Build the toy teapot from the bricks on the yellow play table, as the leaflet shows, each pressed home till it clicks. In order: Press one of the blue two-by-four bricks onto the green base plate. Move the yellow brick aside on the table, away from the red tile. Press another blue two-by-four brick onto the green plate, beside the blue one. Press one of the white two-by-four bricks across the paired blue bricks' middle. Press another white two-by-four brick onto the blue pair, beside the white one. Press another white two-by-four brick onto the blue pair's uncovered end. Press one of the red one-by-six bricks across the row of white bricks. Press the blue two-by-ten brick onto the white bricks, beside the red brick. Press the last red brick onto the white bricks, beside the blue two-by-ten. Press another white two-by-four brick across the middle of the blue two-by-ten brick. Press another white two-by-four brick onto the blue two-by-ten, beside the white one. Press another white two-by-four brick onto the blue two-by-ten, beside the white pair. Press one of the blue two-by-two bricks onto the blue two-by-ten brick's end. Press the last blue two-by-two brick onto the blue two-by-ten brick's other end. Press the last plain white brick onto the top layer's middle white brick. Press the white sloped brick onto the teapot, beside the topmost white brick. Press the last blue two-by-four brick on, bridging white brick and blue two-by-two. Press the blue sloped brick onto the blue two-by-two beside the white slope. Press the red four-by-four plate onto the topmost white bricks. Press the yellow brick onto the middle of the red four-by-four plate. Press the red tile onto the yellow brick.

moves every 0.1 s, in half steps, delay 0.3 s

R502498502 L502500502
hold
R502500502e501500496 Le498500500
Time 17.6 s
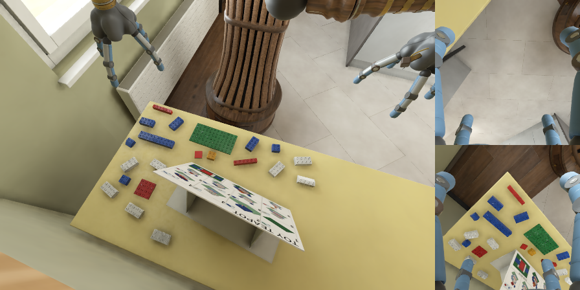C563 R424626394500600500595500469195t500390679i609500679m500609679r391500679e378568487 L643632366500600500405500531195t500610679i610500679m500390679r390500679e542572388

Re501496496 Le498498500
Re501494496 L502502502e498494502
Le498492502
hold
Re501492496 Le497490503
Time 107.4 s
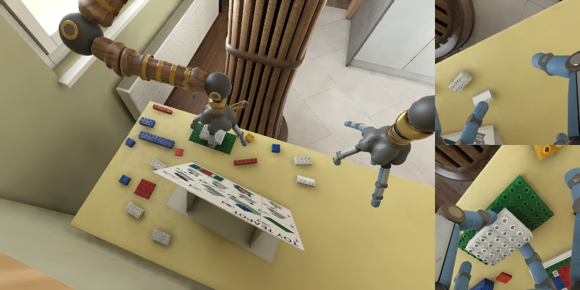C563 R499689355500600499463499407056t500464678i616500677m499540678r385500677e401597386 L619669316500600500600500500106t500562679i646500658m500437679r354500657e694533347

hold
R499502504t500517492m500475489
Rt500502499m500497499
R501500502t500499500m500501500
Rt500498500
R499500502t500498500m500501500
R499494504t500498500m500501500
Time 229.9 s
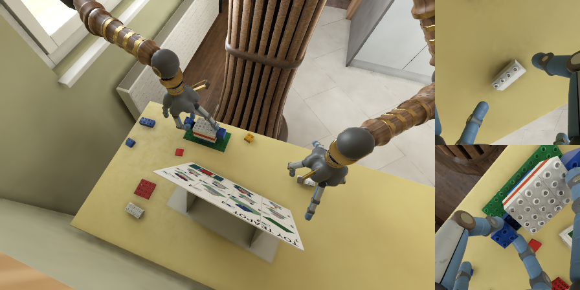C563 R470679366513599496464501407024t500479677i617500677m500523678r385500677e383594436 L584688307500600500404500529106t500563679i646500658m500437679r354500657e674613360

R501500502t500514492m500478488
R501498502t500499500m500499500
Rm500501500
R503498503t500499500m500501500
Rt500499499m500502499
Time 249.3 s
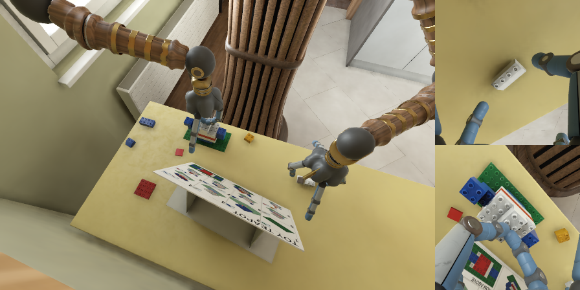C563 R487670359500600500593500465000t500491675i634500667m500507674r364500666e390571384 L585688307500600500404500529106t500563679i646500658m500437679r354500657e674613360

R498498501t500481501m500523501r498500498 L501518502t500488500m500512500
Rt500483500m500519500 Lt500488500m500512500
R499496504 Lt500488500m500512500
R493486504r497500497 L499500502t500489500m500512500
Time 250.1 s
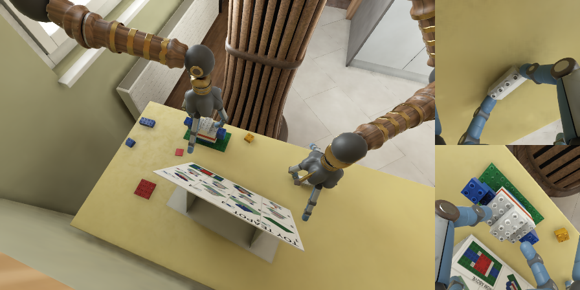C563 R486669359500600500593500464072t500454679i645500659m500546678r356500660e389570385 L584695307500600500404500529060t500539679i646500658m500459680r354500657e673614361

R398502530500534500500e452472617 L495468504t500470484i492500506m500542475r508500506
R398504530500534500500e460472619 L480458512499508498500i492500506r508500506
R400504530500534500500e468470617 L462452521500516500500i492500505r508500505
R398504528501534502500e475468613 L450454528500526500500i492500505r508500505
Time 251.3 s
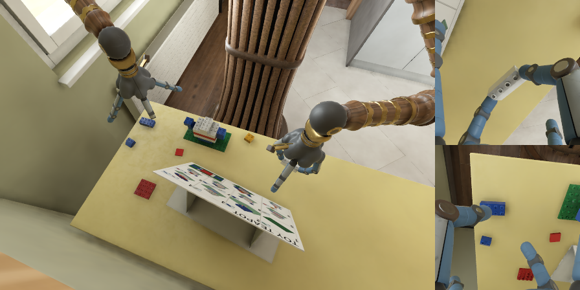C563 R425667377501600500547500412074t500453679i645500659m500547678r356500660e371551453 L563676319500600500423500564056t500537678i621500676m500461678r379500675e664611343

R460500513501508502500 L435478537501538502500r501500500e436480428
R481498507 L437482536500538500500e431464417
R494498502 L435482537500536500500e423474432
L434486537502536501500e420492452
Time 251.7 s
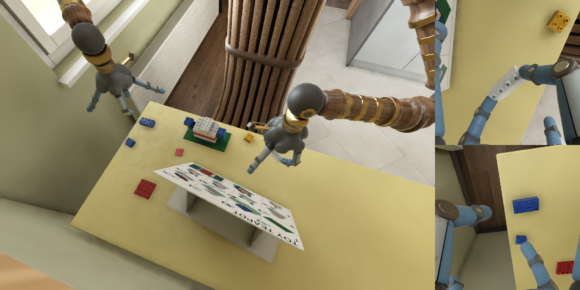C563 R407668382501600500529500404074t500453679i645500659m500547678r356500660e373547467 L549669327500600500444500583056t500537678i619500676m500461678r384500677e652610330

L435492541502536501500e421500462
L436494539501536502500e418500467
L436496539501536502500e415498472
L434500539501536502500e414498476
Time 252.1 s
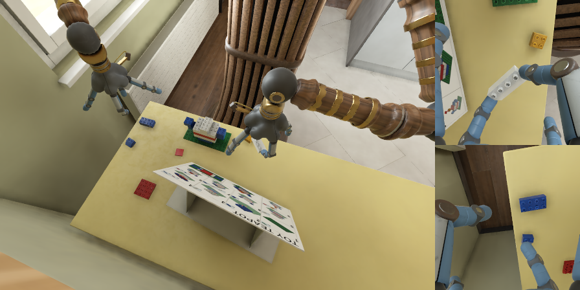C563 R404669382500600500528500404074t500453679i645500659m500547678r356500660e373546468 L534666335501600500471500596056t500537678i616500677m500461678r384500677e635605315

L434504539501536502500e414496480
L434504539501536502500e414496482
L434504537501536502500e413496487
L435506537501534502500e415496493
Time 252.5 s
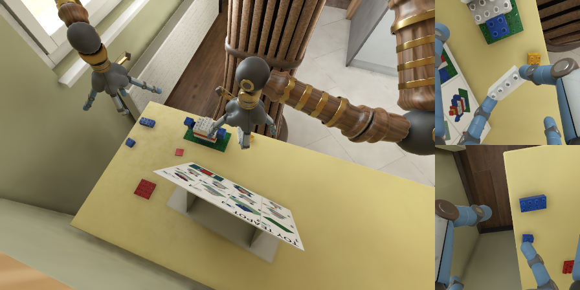C563 R404668382500600500528500404074t500453679i645500659m500547678r356500660e373546468 L518665343501600500498500600056t500537678i616500677m500461678r384500677e615605308

L437506536501530502500e420494497
L448504531499520502500
L465502522499510502500
L482500511
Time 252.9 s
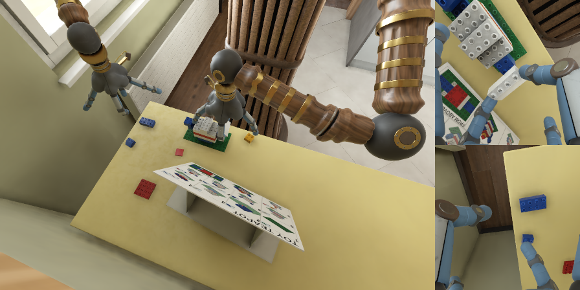C563 R404668382500600500528500404074t500453679i645500659m500547678r356500660e373546468 L503666352501600500526499597056t500537678i616500677m500461678r384500677e595603305

hold
hold
hold
L503500503
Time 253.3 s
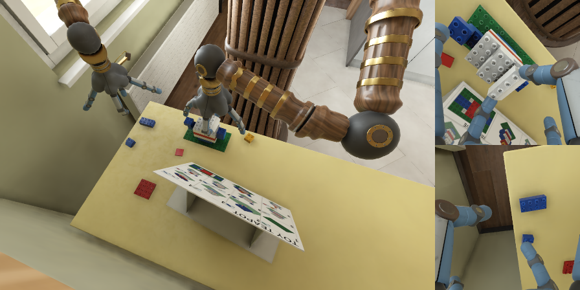C563 R404669382500600500528500404074t500453679i645500659m500547678r356500660e373546468 L494667357501600500536500593056t500537678i616500677m500461678r384500677e584603305

hold
hold
hold
hold
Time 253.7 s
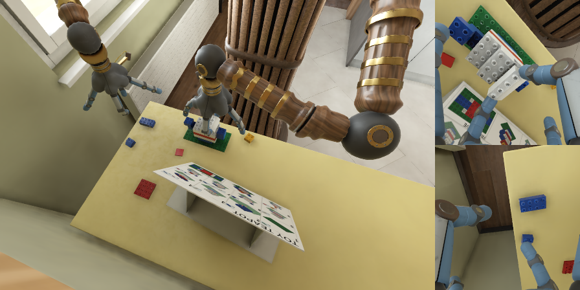C563 R404668382500600500528500404074t500453679i645500659m500547678r356500660e373546468 L494667357500600500536500593056t500537678i616500677m500461678r384500677e584604305

L504514501
L506528500502500501500
L504526501
L502518501
L501512502
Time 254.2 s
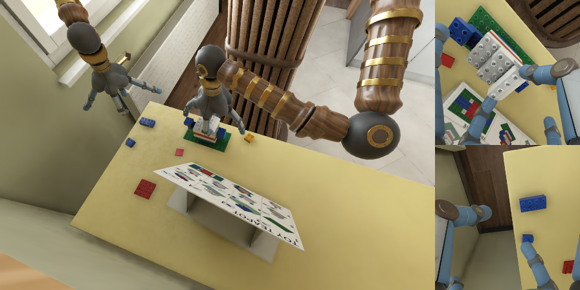C563 R404668382500600500528500404074t500453679i645500659m500547678r356500660e373546468 L495669357500600500536500593056t500537678i616500677m500461678r384500677e585604306

L501506502
L502502501
L503504503
hold
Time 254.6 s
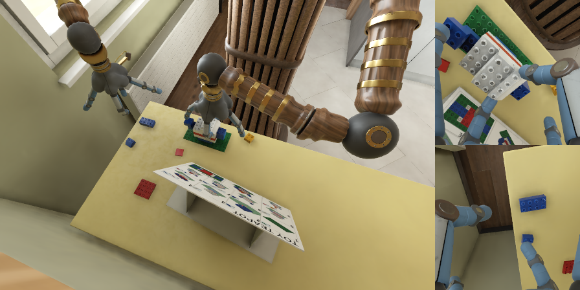C563 R404668382500600500528500404074t500453679i645500659m500547678r356500660e373546468 L495673357500600501536499593056t500537678i616500677m499461678r384500677e586606307

L499502502
L498502501e491494496
L499504498m502542476
L503502495
L505502496
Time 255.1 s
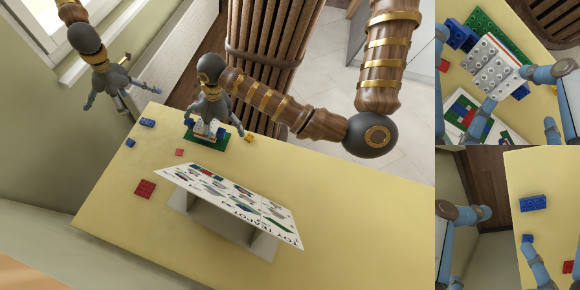C563 R404668382500600500528500404074t500453679i645500659m500547678r356500660e373546468 L494673357500600501536499593056t500537678i616500677m499461678r384500677e586606307

L506504500
L505508503
L503514503
L505520503
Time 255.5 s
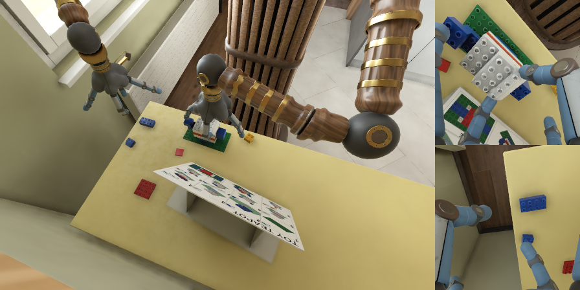C563 R404668382500600500528500404074t500453679i645500659m500547678r356500660e373546468 L494674357500600501536499593056t500537678i616500677m500461678r384500677e586606306

L505524503
L504522501
hold
L504518501
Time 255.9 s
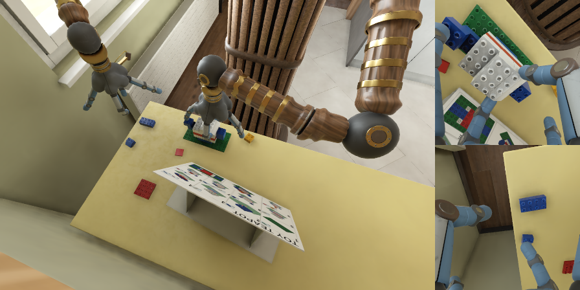C563 R404668383500600500528500404074t500453679i645500659m500547678r356500660e373546468 L494675357499600501535500594056t500537677i616500677m500461678r384500677e586606307

L504510501
L504504501
L504502501
hold
hold
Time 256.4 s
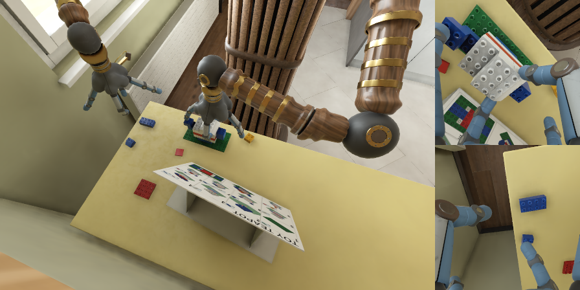C563 R404669382500600500528500404074t500453679i645500659m500547678r356500660e373546467 L494675357499600501535500594056t500536677i616500677m500461677r384500677e587606307

hold
L504502501t500478490m500534484
R504500501 L502500501t500492497m500512496
R508506500500504500500 Lt500501500m500500501
R513514496500510500500 L504500501t500501500m500499500
R519522493500520500500 L504498501t500501500m500499500
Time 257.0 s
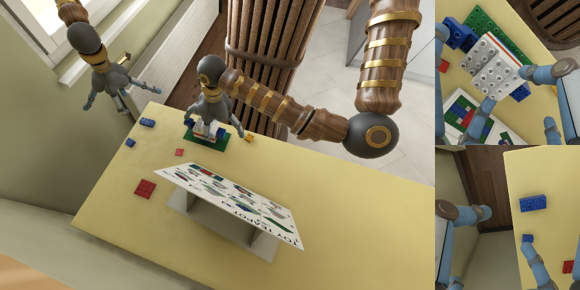C563 R404668382500600500528500404074t500453679i645500659m500547678r356500660e373546468 L494675357500600501535499594057t500537677i616500677m501461678r384500677e587606307

R523526492500528500500 L502494501t500502499m500499499
R527530493500532500500 L502476501t500506500i505500497m500496500r494500497
R529534492500534500500 L510458497t500508500i516500491m500494500r482500491e499480488
R528534490498536501500 L533458476t500506501i517500491r480500489e528470480
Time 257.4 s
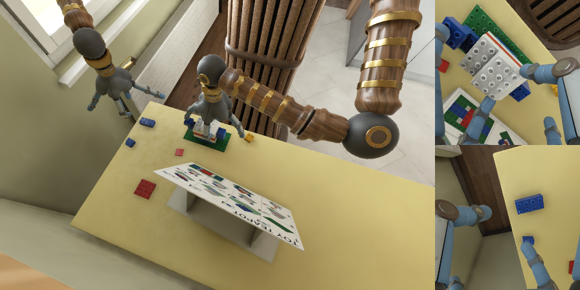C563 R407673381500600500517500401074t500453679i645500659m500547678r356500660e373551467 L495674357500600501535499593062t500539678i616500677m501458679r384500677e587606307

R528534490499536502500 L558470455t500503501i517500490m499497500r481500488
R529532492501534502500 L575486440i514500490r487500490
R525528493500530500500 L583498433i512500491r490500492
R519524495500520500500 L585502433i509500493r493500494e604468494
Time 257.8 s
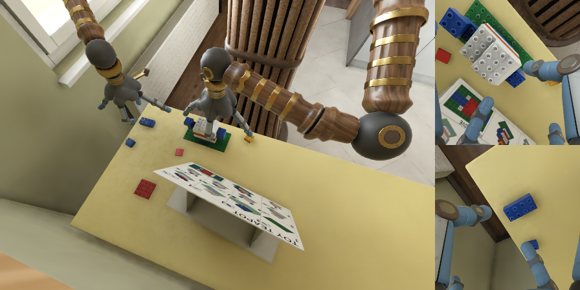C563 R412680379500600500490500401074t500453679i645500659m500547678r356500660e375564466 L499667353500600500536500593074t500547678i631500669m501453679r368500668e589603304

R515518496500512500500 L583502433
L583502433
L585502433499500498500r499500499e599464512
R502498501 L585504433i501500499e596458515
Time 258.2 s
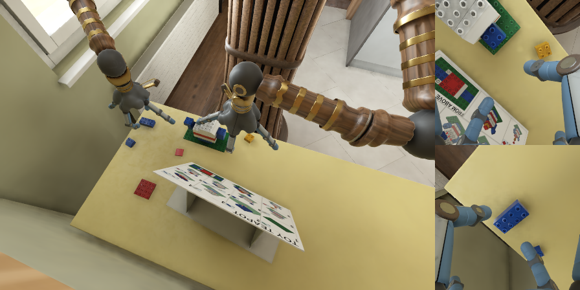C563 R417687377500600500470500404074t500453679i645500659m500547678r356500660e378575465 L517666338499600501536500593075t500547679i645500658m500452678r356500659e613597302

L585504433
L585502433
L585502433
L585502431e575460529
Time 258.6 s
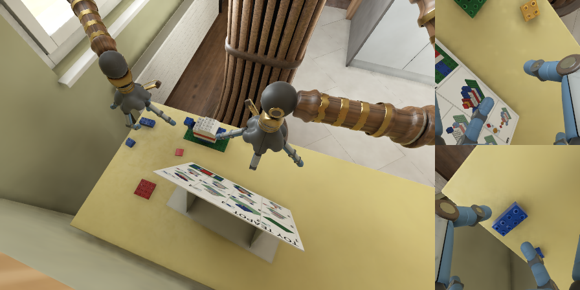C563 R418687377501600500469500405074t500453679i645500659m500547678r356500660e378577465 L536667323499600501536500593075t500547679i645500659m500452678r355500658e636589305

L585502431e568458529
L583502433e562464530
L583504433e557468532
L580502436e548472530
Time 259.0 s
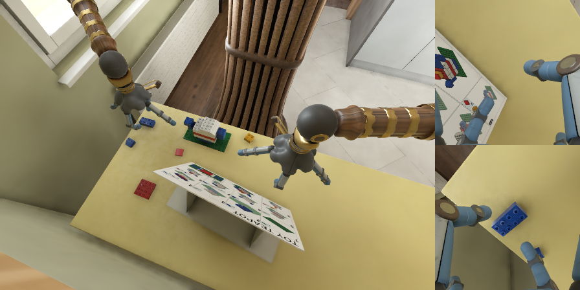C563 R418687377500600500469500405074t500453679i645500659m500547678r356500660e378577465 L554667307500600501536500593075t500547679i645500659m500452678r354500658e655581313

L575502442e540472526
L558502455e528482519
L539500470
L517500487
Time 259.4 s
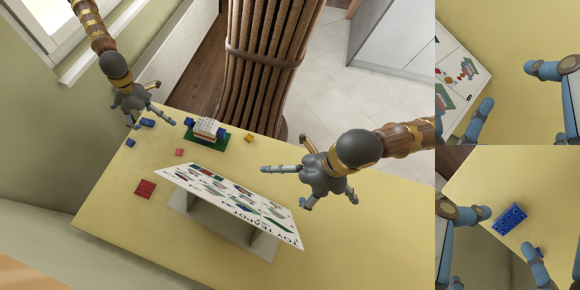C563 R418687377500600500469500405074t500453679i645500659m500547678r356500660e378577465 L572668293500600501536499593075t500547679i645500659m500452678r354500658e668574320

L505498496
hold
hold
hold
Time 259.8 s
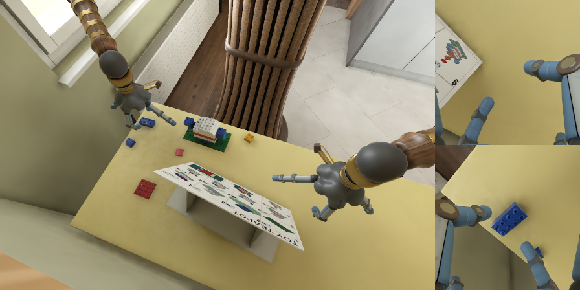C563 R418687377500600500469500405074t500453679i645500659m500547678r356500660e378577465 L579669287500600501536499593075t500547679i645500659m500452678r354500658e673571323

hold
hold
L500498500
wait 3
R501520502t500505500m500496500r498500498e502508491
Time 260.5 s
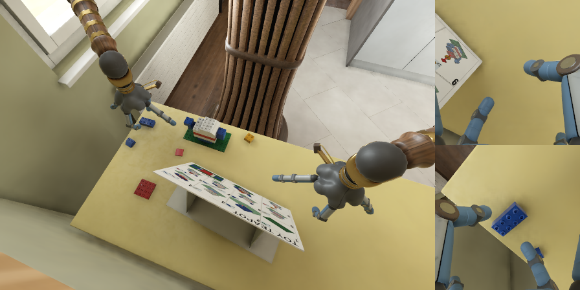C563 R418687377500600500469500405074t500453679i645500659m500547678r356500660e378577465 L579668287500600501536500593075t500547679i645500659m500452678r354500658e673571323

R502538501t500511500m500490500e505520488
R502532501t500512500m500489500e506522492
R501518502t500512500m500489500r497500497e503512495
R501508502t500512500m500489500
